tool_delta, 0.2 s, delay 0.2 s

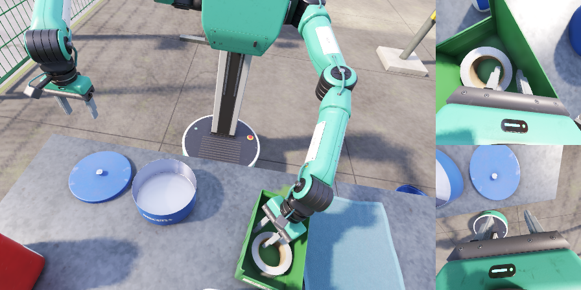R -360 536 521, 1 100 0, -99 1 13, 70. L 192 688 221, -41 88 -23, -51 -1 86, 36. Camera 755, 7 78 62, 100 -9 0

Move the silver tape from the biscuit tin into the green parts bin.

R500500500 L543506412500500500509
